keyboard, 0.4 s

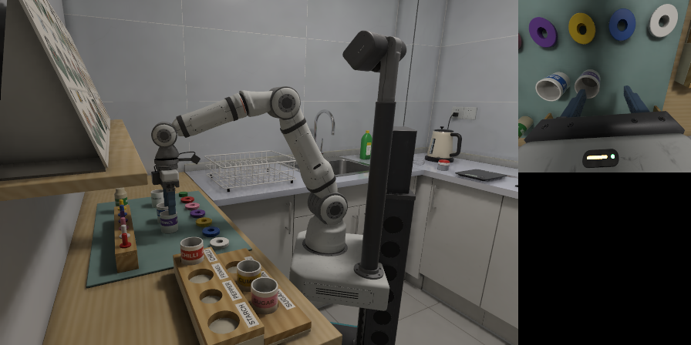R -276 329 880, 0 100 -1, 44 -1 -90, 70. Base. Camera 435, 0 24 97, 100 0 0

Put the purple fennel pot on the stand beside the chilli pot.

> a14 f9 w27
